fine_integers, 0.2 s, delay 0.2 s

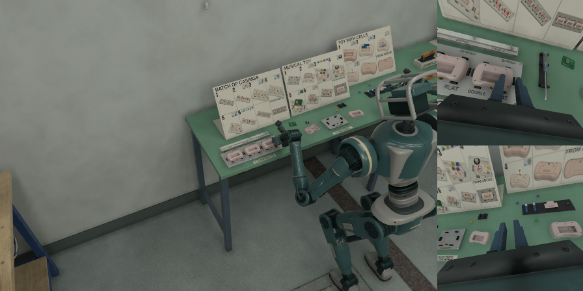R 473 -356 972, 82 13 -56, 15 -99 -1, 16. L 487 349 859, 70 2 -71, 2 -100 -1, 22. Base. Camera -792 1158 2242, 68 -25 -68, -40 -92 -6
47315,-35581,97242,-26991,-1969,-14295,1603,48689,34946,85924,-28892,-140,-11859,2211,0,0,0

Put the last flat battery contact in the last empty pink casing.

47330,-35587,97240,-26991,-1968,-14292,1603,48732,35013,86761,-28630,60,-11712,2200,-2,-13,-2
